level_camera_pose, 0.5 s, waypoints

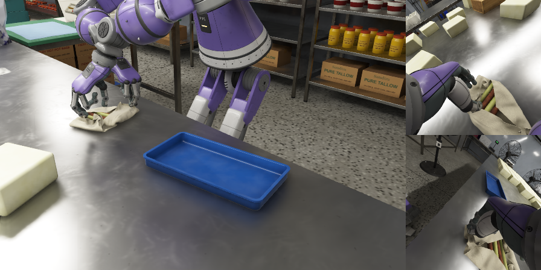R -215 433 1064, 1 100 -1, 69 -1 -72, 0, tips 16 40 125, 23 48 125, 8 47 125, -10 43 55. L -306 408 966, 7 97 25, 82 -19 54, 44, tips 15 -17 124, 24 -77 125, 6 -76 125, -10 -40 66. Base. Camera 466, 0 46 89, 100 0 0
R446608516501600499569499428000t500500500i500500500m500500500r500500500 L423602491507597525582481554044t500500500i500500500m500500500r500500500 B500500500

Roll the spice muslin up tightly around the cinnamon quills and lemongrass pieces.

Rt502520492i498492497m498492496r500499500 L424609492507597525582481554044t499500500
